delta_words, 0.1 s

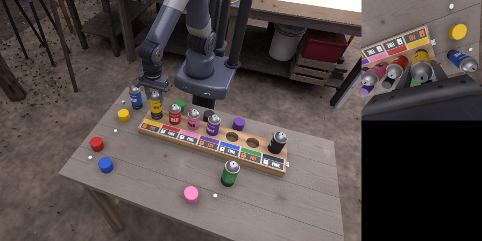R -99 666 708, 0 100 0, -93 0 36, 51. Base. Camera 820, 1 75 66, 100 -2 0

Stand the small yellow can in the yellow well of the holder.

R right 1 down 12 away 1 tipaway 0 close 9 B500500500
